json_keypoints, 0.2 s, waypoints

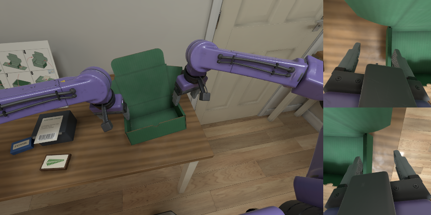R 520 -191 138, 19 6 -98, 26 -97 -1, 74. L 505 79 111, 25 -6 -97, -14 -99 3, 74. Base. Camera 126 -16 571, 64 -13 -76, -21 -98 0
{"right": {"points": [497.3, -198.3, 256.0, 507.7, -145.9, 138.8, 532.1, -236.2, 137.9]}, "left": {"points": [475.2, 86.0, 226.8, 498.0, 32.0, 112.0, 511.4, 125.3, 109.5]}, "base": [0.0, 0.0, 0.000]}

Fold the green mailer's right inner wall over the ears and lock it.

{"right": {"points": [491.6, -188.8, 241.8, 514.1, -151.8, 125.3, 524.0, -215.4, 124.8]}, "left": {"points": [477.2, 68.8, 220.9, 509.0, 41.3, 105.9, 511.9, 89.5, 105.4]}, "base": [-0.1, 0.0, 0.000]}
